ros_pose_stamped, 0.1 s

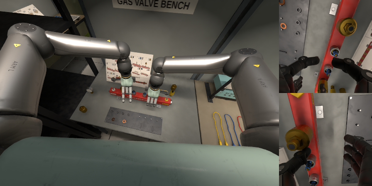R 474 -70 126, -1 2 -100, -99 16 1, 70, tips 0 -40 145, 23 46 147, 0 47 147, -23 47 146. L 515 101 179, 0 -1 -100, 100 0 0, 22, tips 0 21 129, 23 -103 129, 0 -19 131, -23 -99 132. Base. Head 2 57. Camera 125 7 746, 54 2 -84, 4 -100 0
right_pose: {position: {x: 0.4743, y: -0.0698, z: 0.1264}, orientation: {x: -0.650, y: 0.760, z: 0.009, w: 0.002}}
right_gripper: {position: 0.0700}
right_thumb: {thumb_x: 0.0000, thumb_y: -0.0404, thumb_z: 0.1447}
right_index: {index_x: 0.0230, index_y: 0.0463, index_z: 0.1470}
right_middle: {middle_x: 0.0000, middle_y: 0.0473, middle_z: 0.1467}
right_ring: {ring_x: -0.0230, ring_y: 0.0470, ring_z: 0.1464}
left_pose: {position: {x: 0.5155, y: 0.1009, z: 0.1786}, orientation: {x: 0.707, y: 0.707, z: -0.003, w: 0.003}}
left_gripper: {position: 0.0220}
left_thumb: {thumb_x: 0.0000, thumb_y: 0.0208, thumb_z: 0.1286}
left_index: {index_x: 0.0230, index_y: -0.1028, index_z: 0.1289}
left_middle: {middle_x: 0.0000, middle_y: -0.0188, middle_z: 0.1311}
left_ring: {ring_x: -0.0230, ring_y: -0.0995, ring_z: 0.1320}
base: {forward: 0.0000, left: 0.0000, turn_left: 0.000}
head: {pan: 0.044, tilt: 0.995}

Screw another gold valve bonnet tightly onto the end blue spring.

right_pose: {position: {x: 0.4940, y: -0.0898, z: 0.1254}, orientation: {x: -0.649, y: 0.761, z: 0.008, w: 0.003}}
right_gripper: {position: 0.0801}
right_thumb: {thumb_x: 0.0000, thumb_y: -0.0514, thumb_z: 0.1447}
right_index: {index_x: 0.0230, index_y: 0.0467, index_z: 0.1470}
right_middle: {middle_x: 0.0000, middle_y: 0.0470, middle_z: 0.1467}
right_ring: {ring_x: -0.0230, ring_y: 0.0471, ring_z: 0.1464}
left_pose: {position: {x: 0.5159, y: 0.0993, z: 0.1787}, orientation: {x: 0.708, y: 0.707, z: -0.002, w: 0.002}}
left_gripper: {position: 0.0225}
left_thumb: {thumb_x: 0.0000, thumb_y: 0.0212, thumb_z: 0.1286}
left_index: {index_x: 0.0230, index_y: -0.1035, index_z: 0.1291}
left_middle: {middle_x: 0.0000, middle_y: -0.0190, middle_z: 0.1311}
left_ring: {ring_x: -0.0230, ring_y: -0.1034, ring_z: 0.1280}
base: {forward: 0.0001, left: 0.0001, turn_left: 0.000}
